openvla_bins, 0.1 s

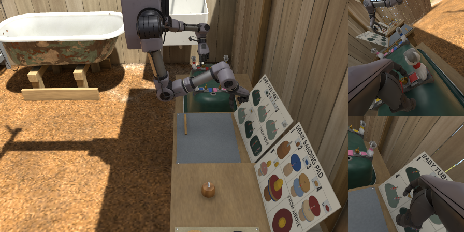R 332 -63 1632, 2 80 60, 83 -35 43, 30, tips 15 15 124, 23 77 125, 5 43 74, -11 40 66, -27 38 59. L 198 -391 2269, 4 80 60, -11 -59 80, 34, tips 15 -15 124, 24 -84 126, 5 -43 74, -11 -40 66, -27 -37 60. Base. Camera 1111, -3 -80 -60

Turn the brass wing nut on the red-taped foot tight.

128 128 128 128 128 128 80 128 128 128 128 128 128 128 128 128 128 128 128 128 128 128 131 126 131 128 128 128 55 128 128 128 128 129 127 128 128 128 128 128 128 128 128 128 128 128 128
